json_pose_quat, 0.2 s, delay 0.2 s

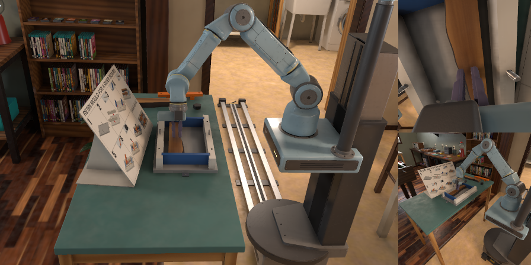R 574 134 860, -3 33 -94, 100 2 -2, 11. Base. Camera 598 1338 1555, -7 -87 -49, -100 6 5
{"arm": {"position": [0.574, 0.134, 0.860], "rotation": [0.126, -0.692, -0.702, -0.109], "gripper": 0.011}, "base": [0.000, 0.000, 0.000]}

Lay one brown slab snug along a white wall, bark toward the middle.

{"arm": {"position": [0.583, 0.140, 0.851], "rotation": [0.126, -0.693, -0.702, -0.109], "gripper": 0.000}}
